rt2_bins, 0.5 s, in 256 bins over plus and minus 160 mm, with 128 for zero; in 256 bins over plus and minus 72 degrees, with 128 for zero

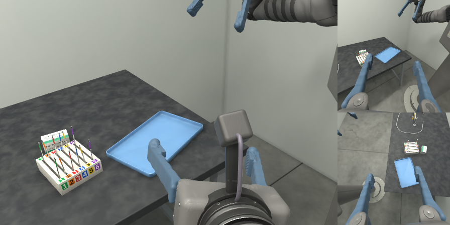R 374 -197 393, 43 46 -77, 82 -55 13, 124. L 376 219 310, 22 -93 -29, -97 -17 -18, 124. Camera 358 544 585, 16 -84 -53, -99 -15 -6

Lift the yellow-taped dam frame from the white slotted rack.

0 153 138 109 130 128 128 82 128 128 128 128 128 128 0
